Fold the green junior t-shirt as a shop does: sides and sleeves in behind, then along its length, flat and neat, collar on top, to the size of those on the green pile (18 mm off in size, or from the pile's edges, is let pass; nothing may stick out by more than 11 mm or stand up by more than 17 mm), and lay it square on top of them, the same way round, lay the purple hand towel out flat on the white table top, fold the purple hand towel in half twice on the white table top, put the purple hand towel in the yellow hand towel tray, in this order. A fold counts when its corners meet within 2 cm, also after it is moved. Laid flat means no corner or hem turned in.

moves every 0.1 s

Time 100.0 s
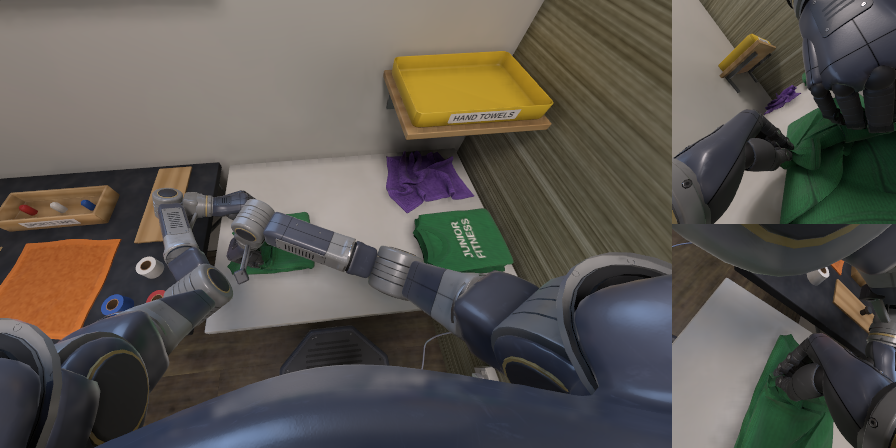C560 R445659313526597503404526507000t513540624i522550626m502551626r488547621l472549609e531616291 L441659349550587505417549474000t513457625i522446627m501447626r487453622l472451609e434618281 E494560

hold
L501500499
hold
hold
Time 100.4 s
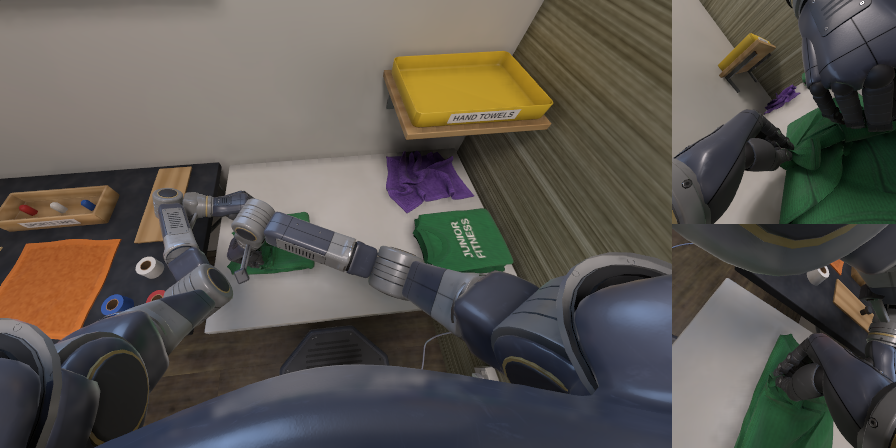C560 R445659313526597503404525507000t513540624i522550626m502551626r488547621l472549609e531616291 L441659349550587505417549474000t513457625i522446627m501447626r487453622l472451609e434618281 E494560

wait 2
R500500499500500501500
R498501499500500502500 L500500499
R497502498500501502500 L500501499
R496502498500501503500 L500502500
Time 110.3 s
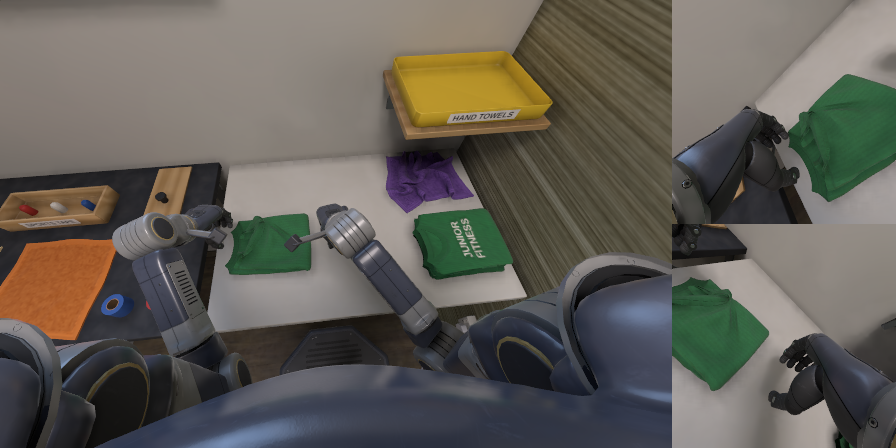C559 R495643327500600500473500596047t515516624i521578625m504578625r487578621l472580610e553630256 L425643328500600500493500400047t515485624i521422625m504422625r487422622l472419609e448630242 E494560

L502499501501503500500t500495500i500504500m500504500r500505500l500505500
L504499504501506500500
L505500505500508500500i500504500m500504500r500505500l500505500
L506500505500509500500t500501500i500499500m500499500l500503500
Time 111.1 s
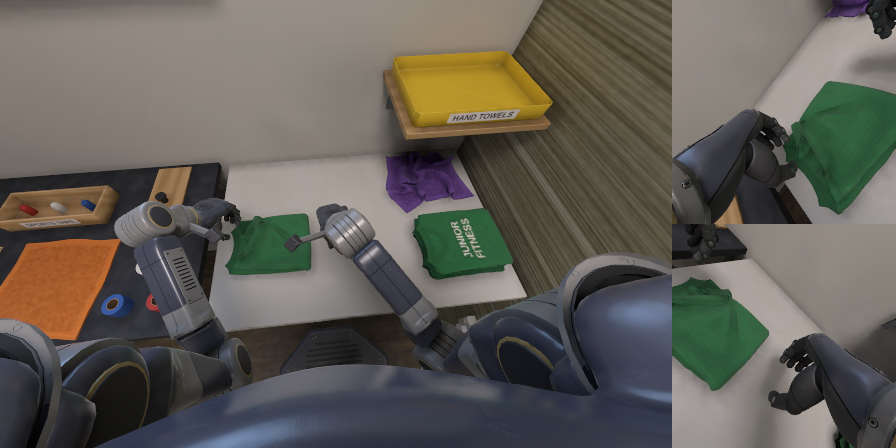C559 R495643327500600500473500596047t515516624i521578625m504578625r487578621l472580610e553630256 L428643332500600500469500405031t516475624i521430625m504428625r487428622l472426609e447629249 E494560

L507501508500513500500t499503501i500499501m500500501
L508502508500514500500i500495501m500499501
L508503507500515500500
L507503508501515500500
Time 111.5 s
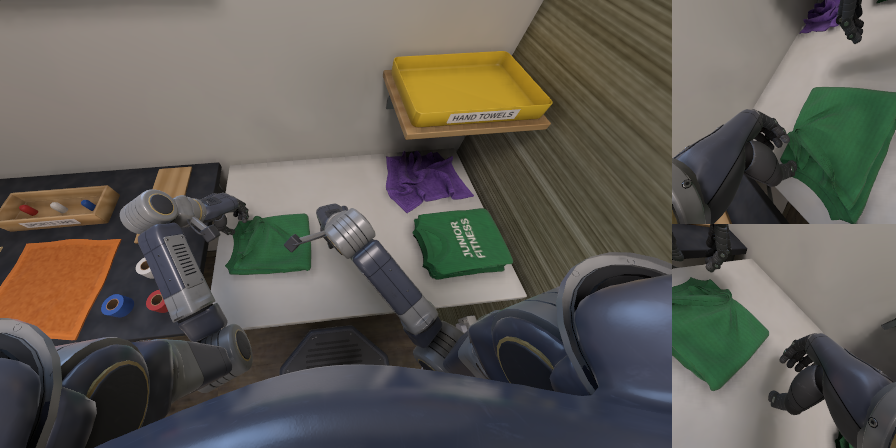C559 R495643327500600500473500596047t515516624i521578625m504578625r487578621l472580610e553630256 L432645336500600500449500414032t515476624i521429625m504429625r487428622l472426609e446628255 E494560

L507503508500515500500
L508503508500515500500
L508503508500516500500
L507504508500516500500
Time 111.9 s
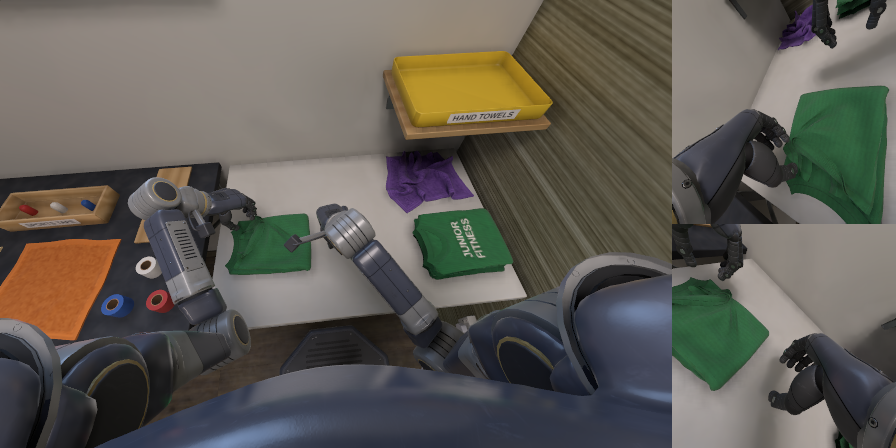C559 R495643327500600500473500596047t515516624i521578625m504578625r487578621l472580610e553630256 L435646340500600500430500429034t515478625i521429625m504429625r487428622l472426609e444627262 E494560

L507504507500515500500
L507504507500515500500
L507505507501515500500
L507506507501514500500
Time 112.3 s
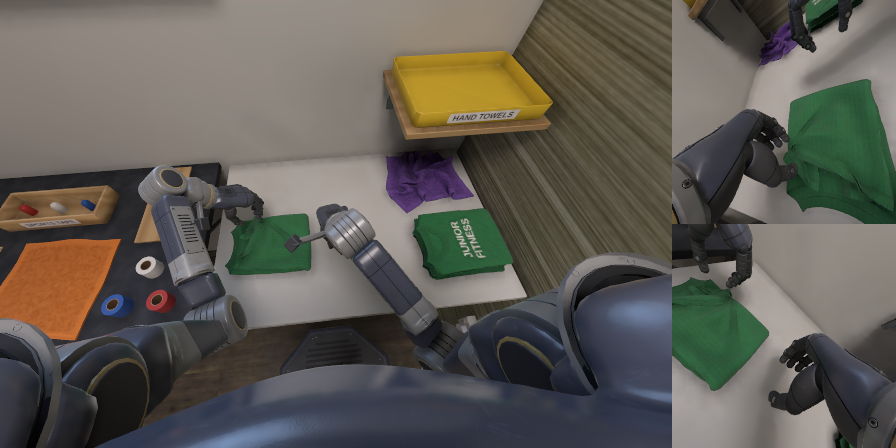C560 R495643327500600500473500596047t515516624i521578625m504578625r487578621l472580610e553630256 L438649344500600500415500447034t515478625i521428625m504429625r487428622l472426609e442625269 E494560

L507507507500513500500
L507507506500513500500
L505508505500512500500
L503510503500511500500
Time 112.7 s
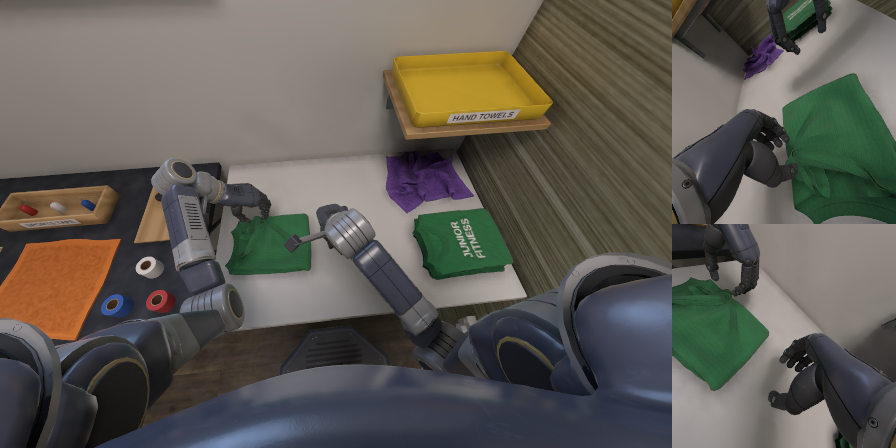C560 R495643327500600500473500596047t515516624i521578625m504578625r487578621l472580610e553630255 L440652347500600500406500465034t515478625i521428625m504429625r487428622l472426609e440622274 E494560

L502512500500507500500
L501514499501504500500
L500518499
L500518499
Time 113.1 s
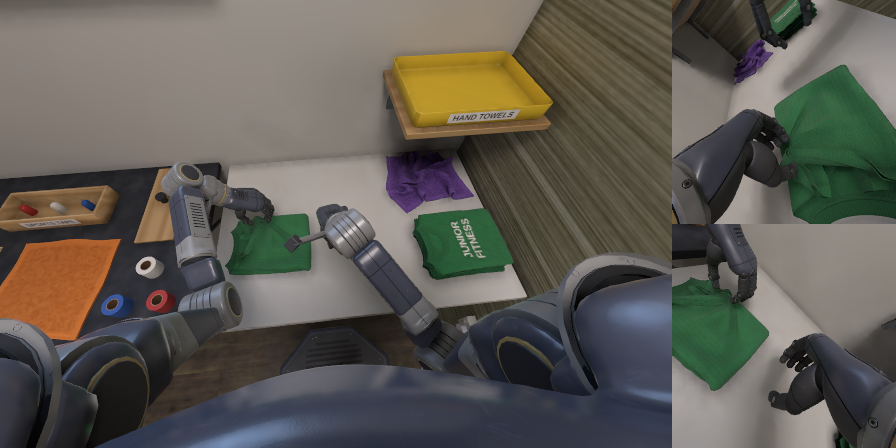C560 R495643327500600500473500596047t515516624i521578625m504578625r487578621l472580610e553630255 L440659347500600500404500473034t515478625i521428625m504429625r487428622l472426609e440622274 E494560

L501511499
L501503499500500500500
hold
hold
L500499499t500494500i500503500m500504500r500504500l500505500
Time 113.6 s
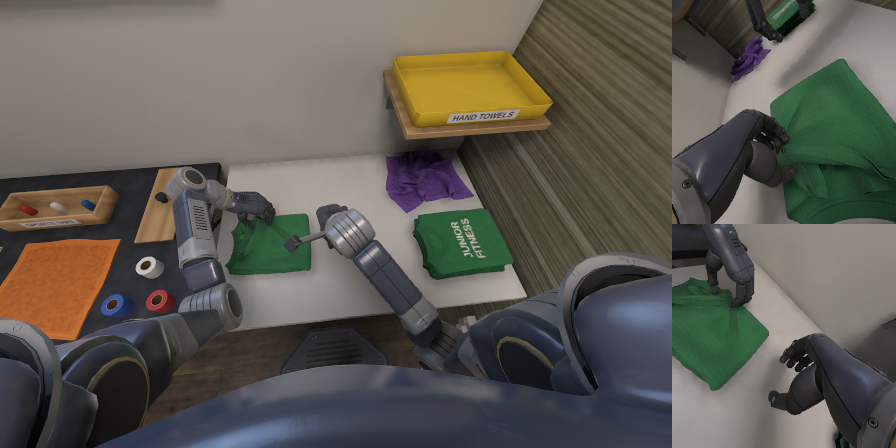C560 R495643327500600500473500596047t515516624i521578625m504578625r487578621l472580610e553630255 L441662347500600500404500473034t515478625i521429625m504429625r487428622l472426609e440622274 E494560

L499500499i500504500m500505500r500505500
Lt500494500i500504500m500505500r500505500l500505500
L499499499t500495500i500504500m500505500r500505500l500505500
L499499499t500495500i500504500m500505500r500505500l500505500
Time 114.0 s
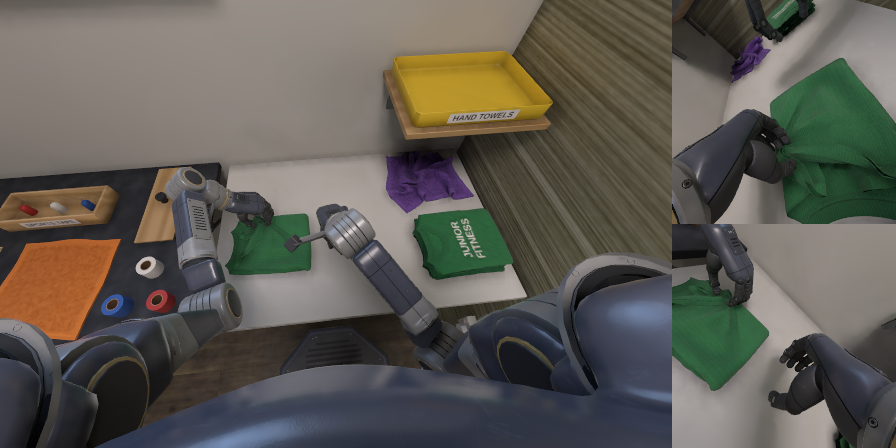C560 R495643327500600500473500596047t515516624i521578625m504578625r487578621l472580610e553630255 L440662347500600500404500473022t515471625i521433625m504435625r487434622l472432609e440622274 E494560

L499499499t500495500i500504500m500505500r500505500l501505500
L499499499t500495500i500504500m500505500r500505500l501505500
L499499499t500495500i500504500m500505500r500505500l500505500
Lt500495500i500504500m500506500r500505500l500505500
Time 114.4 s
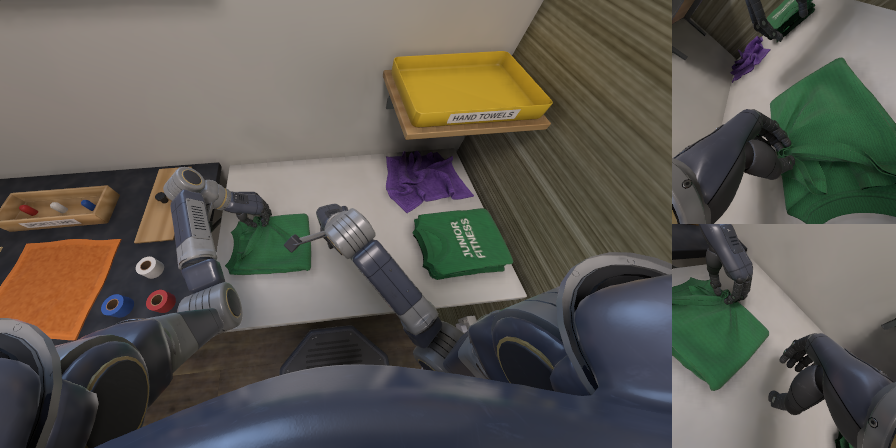C560 R495643327500600500473500596047t515516624i521578625m504578625r487578621l472580610e553630255 L439662347500600500404500473011t515465625i521438625m504441626r487440622l473439609e440622274 E494560

L499499499t500495500i500504500m500506500r500505500l500505500
Lt500494499i500505500m500506499r500505500l500505500
Lt500494499i500505500m500506499r500506500l500505500
Lt500493499i500505500m500506499r500506500l500505500
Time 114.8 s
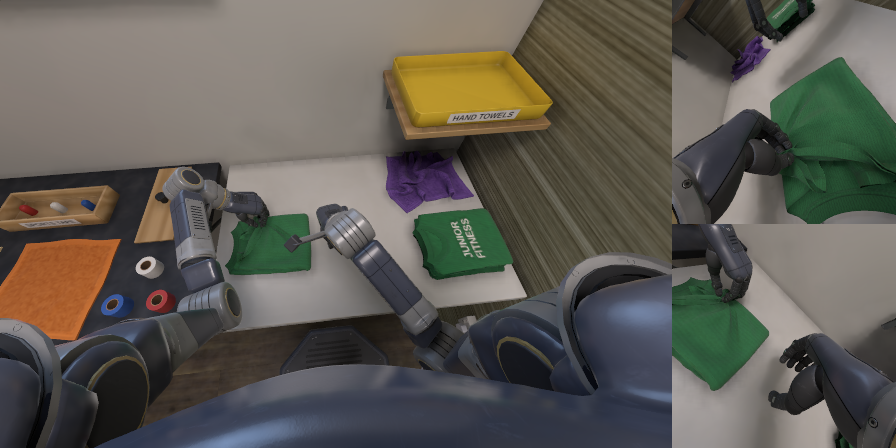C560 R495643327500600500473500596047t515516624i521578625m504578625r487578621l472580610e553630255 L439662347500600500404500473002t515461625i521443626m504446626r487447622l472445609e439622274 E494560

Li500506500m500506500r500506500l500505500
Lt500498499i500506500m500507499l500505500
Li500507499m501503499
Lt500494499m501504498
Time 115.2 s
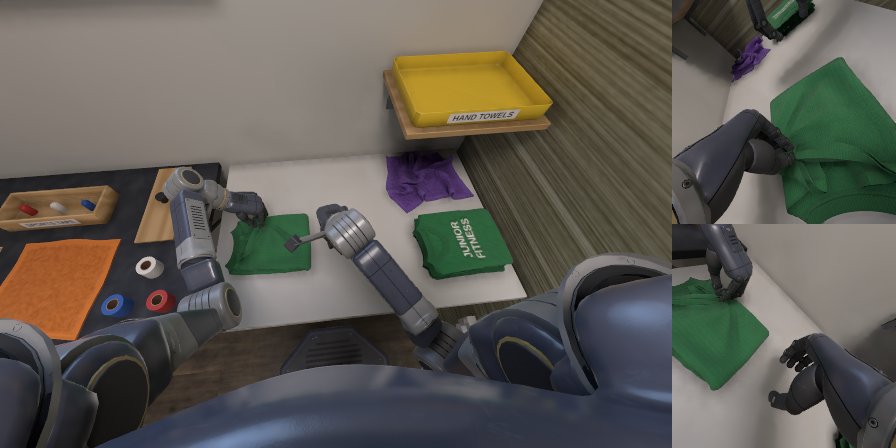C560 R495643327500600500473500596047t515516624i521578625m504578625r487578621l472580610e553630255 L439662347500600500404500473001t515464626i521447626m503449627r487452622l472451609e439622274 E494560

Lt502475491i499512495m501508495
L500499499500500499500t505460480i498519490m501513493
L498498500500500497500t507451470i497526486m502517491
L496497500501500495500i497526486
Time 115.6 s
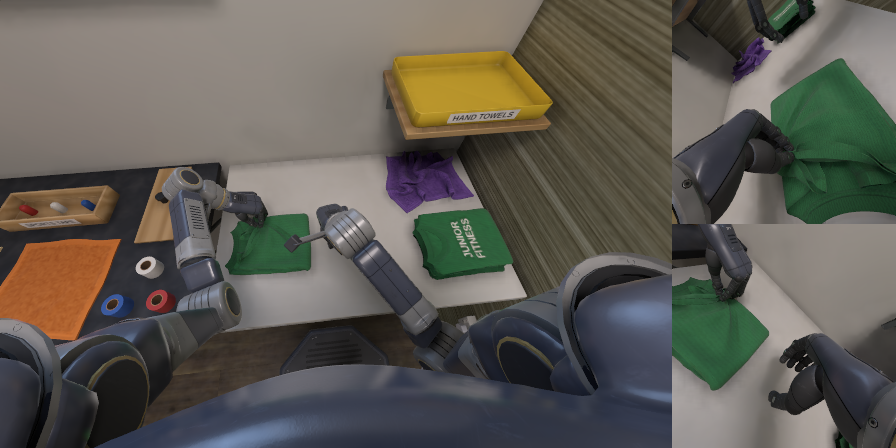C560 R495643327500600500473500596047t515516624i521578625m504578625r487578621l472580610e553630256 L439662347502600500404502473000t515460625i521447626m503449627r487453622l472451609e439622274 E494560

L494496500501500493500
L493497500501500491500
L492497500501500490500
L491497499501500490500t508457472
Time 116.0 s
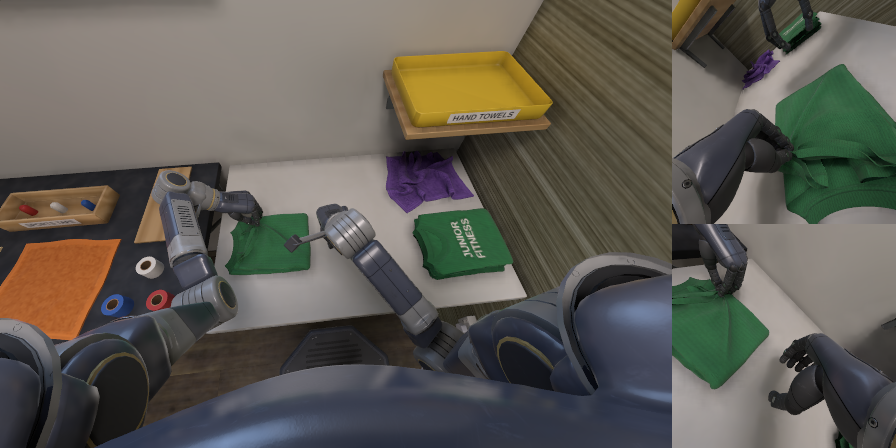C560 R495643327500600500473500596047t515516624i521578625m504578625r487578621l472580610e553630255 L436661348515599501405515473000t514457624i522447626m502449627r487453622l472451609e437620277 E494560

L490498500502500489500
L489499500502500488500
L489500500501500489500
L489502500501500489500
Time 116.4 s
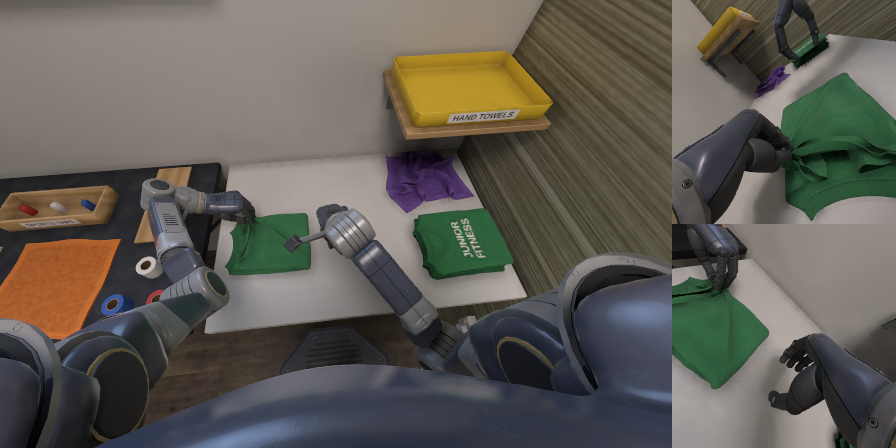C560 R495643327500600500473500596047t515516624i521578625m504578625r487578621l472580610e553630255 L432660348532595503409532473000t514455623i521450625m502448628r487453622l472451609e432617280 E494560

L489503500501500489500t508459473
L489504500501500490500t508460474
L490505500501500491500
L491505500501500492500t508461474
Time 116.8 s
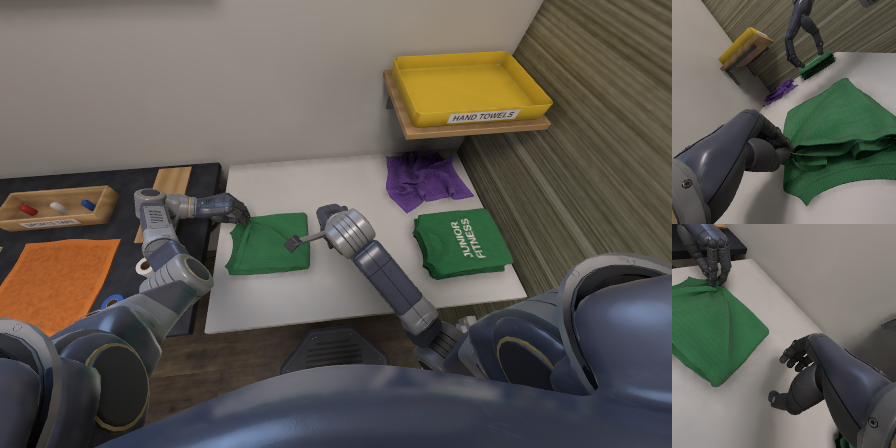C560 R495643327500600500473500596047t515516624i521578625m504578625r487578621l472580610e553630255 L427662348547588505416547474000t513453623i522450625m501447628r487453622l472451609e424612285 E494560

L492505500501500493500m504519489
L494504500501500495500
L498501499500500497500
hold
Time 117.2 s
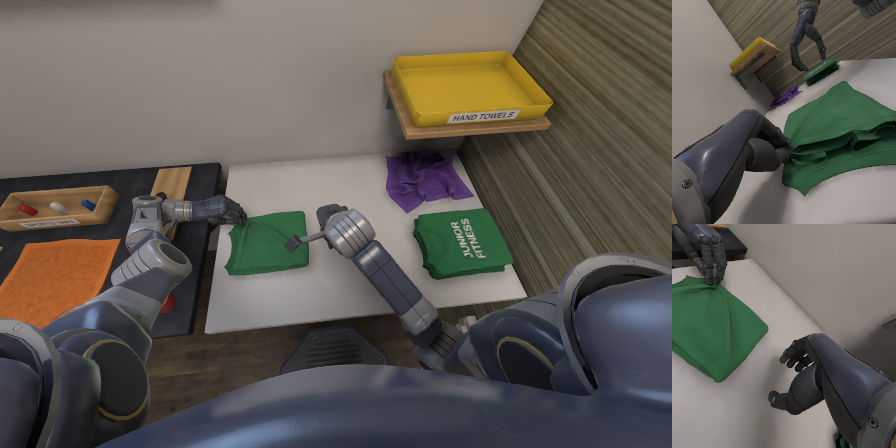C560 R495643327500600500473500596047t515516624i521578625m504578625r487578621l472580610e553630255 L425664349555584505420554474000t513453623i522450625m503446628r487453622l472451609e417605289 E494560

hold
hold
hold
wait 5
L500499499500500503500
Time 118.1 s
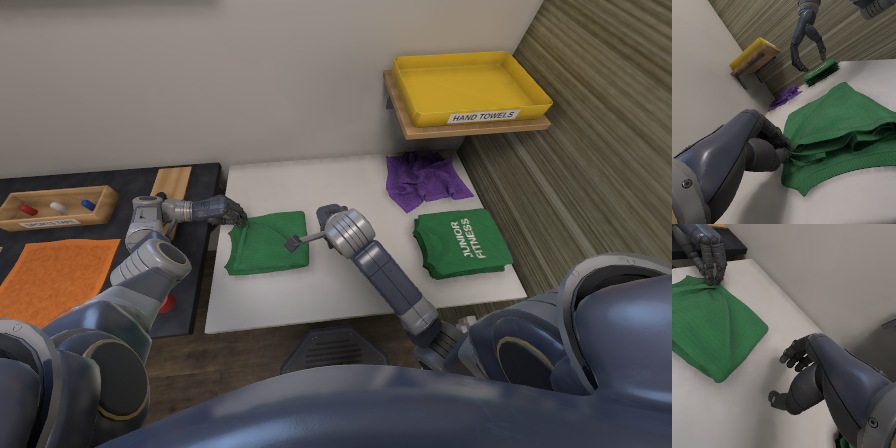C560 R495643327500600500473500596047t515516624i521578625m504578625r487578621l472580610e553630255 L425664349555584505420554474000t513453623i522450625m503446629r487453622l472451609e417605289 E494560

L500498499500500505500t506471483i497516492m502514492r500496500l499495501
L501498498499500507500t503498497i500497498m501498496r499485501l498488501
L500497498499500508500t501521501i499482500m501485497r500477500l500477500
L499497498499500509500t501529502i499480500m500488496r500482500
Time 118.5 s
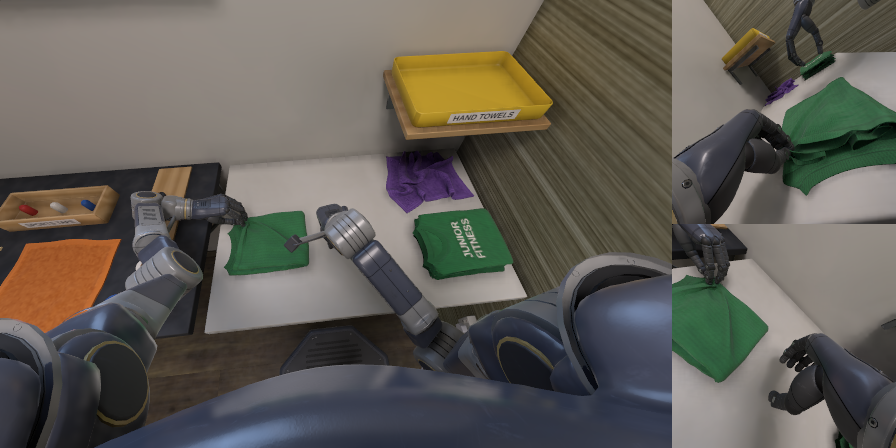C560 R495643327500600500473500596047t515516624i521578625m504578625r487578621l472580610e553630255 L424663348546589504415546474000t514454621i523445624m504440627r487439623l470440610e421610286 E494560

L498498498499500509500t502532503i498478501m500484498r501491499l501489499
L497498498499500509500t500514501i499490500m500492500r500495499l501494499
L496497498499500510500t500503500i499497500m500496500
L496498497499500510500t500497500i500502500m500501500r500497500l501497500
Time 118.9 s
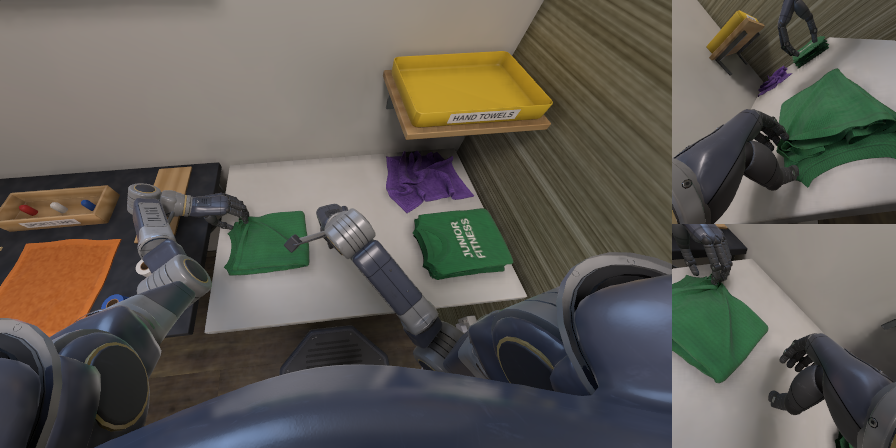C560 R495643327500600500473500596047t515516624i521578625m504578625r487578621l472580610e553630255 L422663348533594503409532473040t515482624i521426625m504426625r487428621l472426609e425613283 E494560

L495498497499500510500m500501500
L494499497499500509500
L494498498500500508500
L494498498500500507500
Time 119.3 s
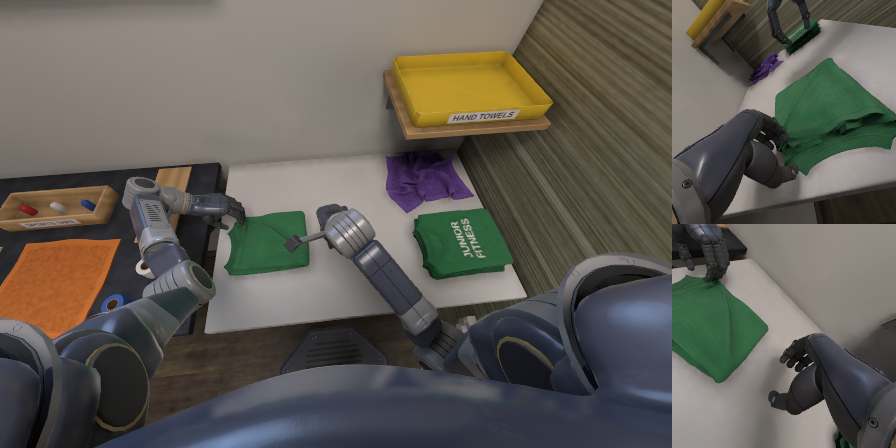C560 R495643327500600500473500596047t515516624i521578625m504578625r487578621l472580610e553630255 L419663347519598502406519473037t515479624i521428625m504427625r487427621l472425609e426615281 E494560

L495498498499500506500
L495491497499498505500
L495483496499496505500
L496481495499494505500
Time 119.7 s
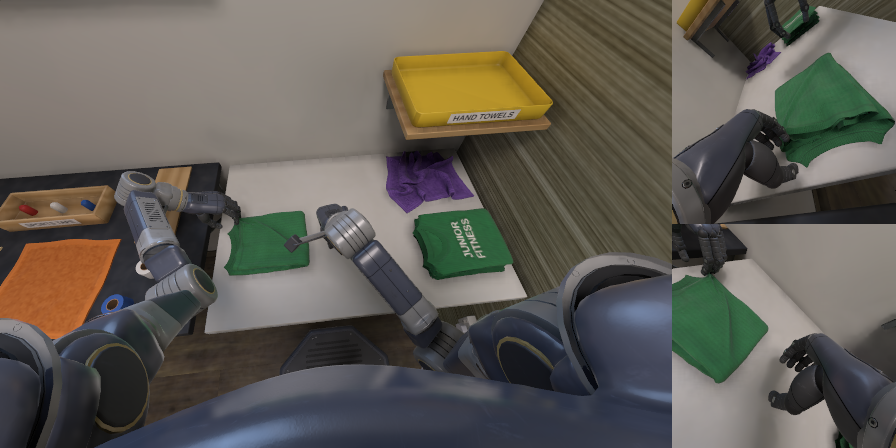C560 R495643327500600500473500596047t515516624i521578625m504578625r487578621l472580610e553630255 L416659346511599501405511470037t515479624i521428625m504427625r487427621l472425609e427616280 E494560

L498482494499493504500
L501485493499491503500
L502487493499489502500
L503488492499487501500
